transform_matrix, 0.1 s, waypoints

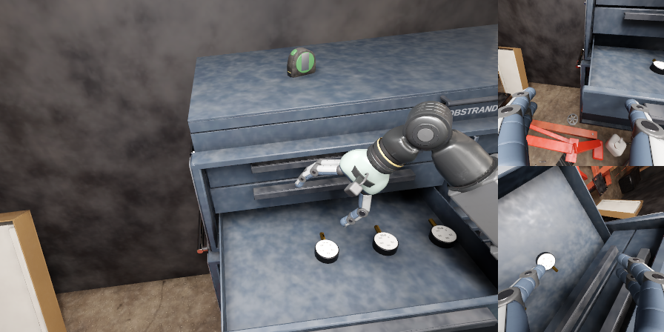R 576 -91 214, 57 15 -81, 81 8 59, 106, tips 0 -62 146, 12 60 147, -12 60 147. L 593 239 86, 69 -53 -50, -62 -78 -2, 126, tips 0 75 145, 12 -74 147, -12 -74 147. Camera 366 353 660, 55 -59 -59, -77 -64 -8
right matrix: -0.149 0.806 0.572 0.576 0.986 0.078 0.147 -0.091 0.074 0.586 -0.807 0.214; gripper: 0.106; thumb: 0.000 -0.062 0.146; index: 0.012 0.060 0.147; middle: -0.012 0.060 0.147
left matrix: 0.377 -0.620 0.688 0.593 -0.324 -0.784 -0.529 0.239 0.868 -0.023 -0.496 0.086; gripper: 0.126; thumb: 0.000 0.075 0.145; index: 0.012 -0.074 0.147; middle: -0.012 -0.074 0.147

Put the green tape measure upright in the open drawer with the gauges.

right matrix: -0.142 0.804 0.577 0.575 0.986 0.065 0.152 -0.091 0.085 0.590 -0.803 0.250; gripper: 0.105; index: 0.012 0.061 0.147; middle: -0.012 0.061 0.147
left matrix: 0.377 -0.620 0.688 0.593 -0.324 -0.784 -0.529 0.239 0.868 -0.024 -0.497 0.122
